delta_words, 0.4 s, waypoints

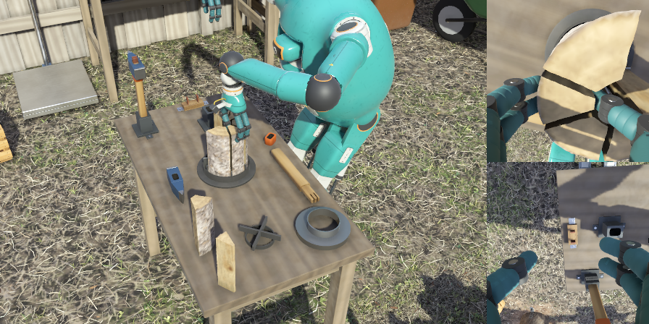R -122 803 1809, 0 100 -1, 40 -1 -91, 63, tips 0 -40 146, 12 39 146, -12 39 146. L -34 984 1347, 1 100 -1, -61 2 79, 42, tips 0 29 145, 12 -31 146, -12 -30 146. Base. Camera 1879, 0 63 77, 100 1 0

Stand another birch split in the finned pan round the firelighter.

R right 0 open 1t500499500i500500500m500500500 L down 1 tipaway 0 open 8t500505500i500495500m500495500 B500500500
